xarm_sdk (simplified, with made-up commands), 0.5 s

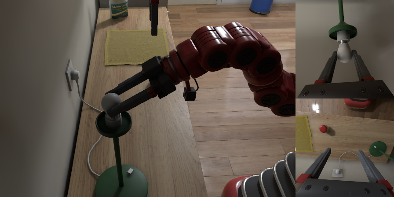R 653 -170 370, 0 0 -100, 0 100 0, 80. L 763 165 364, 87 12 -48, -14 99 0, 43. Camera 710 606 785, -4 -73 -68, -100 5 0
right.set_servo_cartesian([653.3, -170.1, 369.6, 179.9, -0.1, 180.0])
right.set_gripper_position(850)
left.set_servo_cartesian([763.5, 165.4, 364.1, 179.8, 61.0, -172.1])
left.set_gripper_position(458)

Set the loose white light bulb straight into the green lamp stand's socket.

right.set_servo_cartesian([654.2, -169.5, 369.4, 180.0, 0.0, 180.0])
left.set_servo_cartesian([764.1, 167.4, 356.0, 179.1, 60.1, -197.7])
left.set_gripper_position(353)
